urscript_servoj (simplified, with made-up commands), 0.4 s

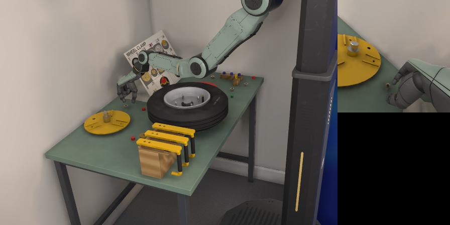R joints 14 36 55 16 -58 -27, 792 -107 785, 0 0 -100, 99 16 0, 17, tips 19 31 149, 20 81 150, 8 52 90, -13 48 79. Torso joints 635. Base. Camera -289 1327 1647, 45 -76 -47, -88 -47 -8
servoj([0.2412, 0.6290, 0.9683, 0.2832, -1.0101, -0.4751])
rq_move(218)
set_thumb([0.019, 0.031, 0.149])
set_index([0.020, 0.081, 0.150])
set_middle([0.008, 0.052, 0.090])
set_ring([-0.013, 0.048, 0.079])
set_torso([0.635])
set_base([0.000, 0.000, 0.0000])

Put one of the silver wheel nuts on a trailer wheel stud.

servoj([0.2167, 0.6574, 0.8848, 0.2636, -0.9437, -0.4553])
rq_move(217)
set_index([0.020, 0.082, 0.150])
set_ring([-0.013, 0.048, 0.080])
